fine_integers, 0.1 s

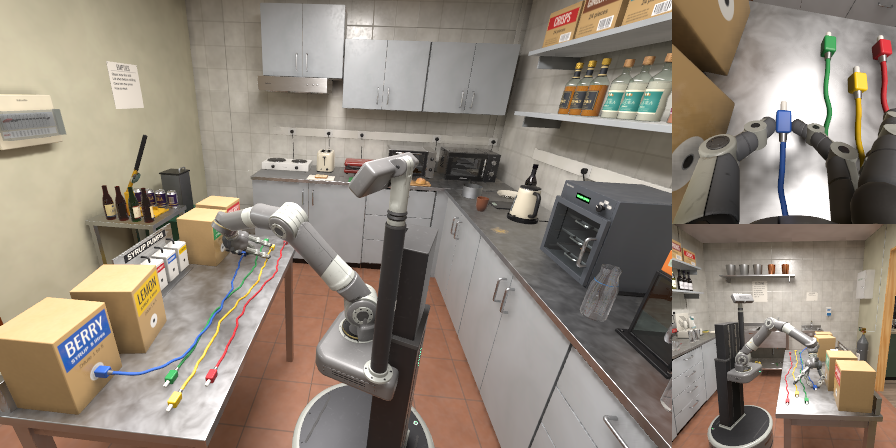R 725 -176 25, 21 -58 -78, -91 -40 5, 19, tips 0 -23 176, 30 125 157, 0 19 179, -30 125 157. Base. Camera -214 890 736, 37 -85 -37, -91 -41 4
72452,-17623,2471,22238,-14264,7296,1862,0,-2255,17607,3034,12477,15691,0,1937,17854,-3034,12503,15671,0,0,0

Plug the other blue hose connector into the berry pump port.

72393,-17654,2316,22232,-14244,7220,169,0,-656,16907,3034,12077,15991,0,-763,16554,-3034,12103,15971,14,0,1
